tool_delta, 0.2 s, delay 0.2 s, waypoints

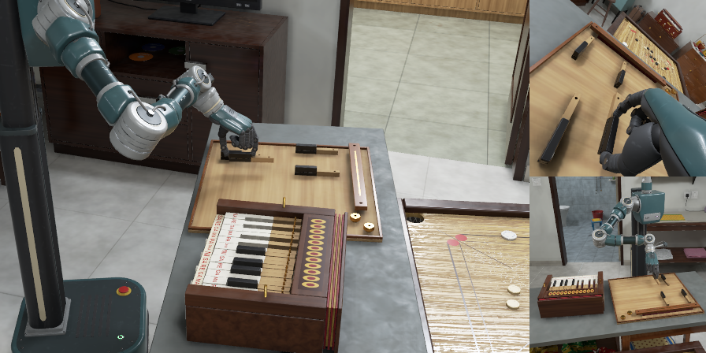R -45 894 1727, 6 100 -1, 99 -6 -12, 34, tips 16 14 124, 22 83 126, 6 43 74, -10 40 66, -21 39 60. Base. Camera 960, 1 49 87, 100 -2 0

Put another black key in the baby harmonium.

R499501487500499500485t501507499i499492500m500501500r500500500l500501500 B500500500
